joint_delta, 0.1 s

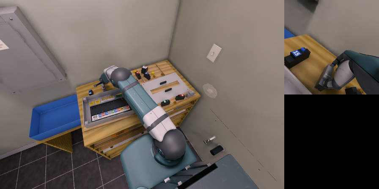R joints -13 70 65 7 14, 767 190 66, 0 15 -99, 100 4 0, 26, tips 14 18 124, 15 74 125, 7 44 70. Torso joints 748. Base. Head -24 54. Camera 7 143 870, 54 -24 -81, -41 -91 0

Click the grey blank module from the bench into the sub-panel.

R500477513510500485t501510498i501489498m500500497 B500500500 E500500
